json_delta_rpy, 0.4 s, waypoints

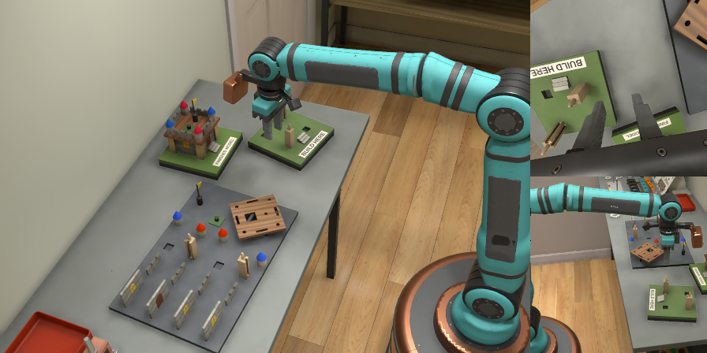R 662 -222 144, 0 0 -100, 46 89 -1, 35. Camera 491 995 1214, 11 -69 -71, -99 -12 -4

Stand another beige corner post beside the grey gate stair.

{"arm": {"position": {"x": 72.2, "y": 142.9, "z": -3.7}, "rotation": {"roll": 0.3, "pitch": -0.6, "yaw": 3.2}}}
